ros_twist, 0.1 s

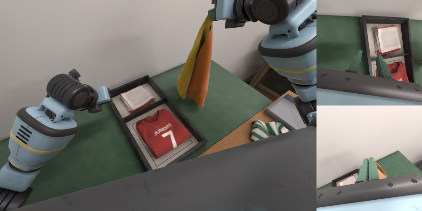R 563 -311 1222, 90 2 -44, 2 -100 0, 2. L 531 89 957, 49 -19 -85, -3 -98 20, 36. Base. Head -15 52. Camera 131 -20 1397, 59 -16 -79, -26 -97 0

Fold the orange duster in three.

right_twist: {linear: {x: 0.005, y: -0.023, z: -0.141}, angular: {x: -0.01, y: 0.27, z: -0.07}}
right_gripper: {position: 0.004}
left_twist: {linear: {x: 0.000, y: 0.000, z: 0.000}, angular: {x: 0.00, y: 0.00, z: 0.00}}
left_gripper: {position: 0.036}
cmd_vel: {linear: {x: 0.000, y: 0.000}, angular: {z: 0.00}}
head: {pan: 0.00, tilt: 0.00}
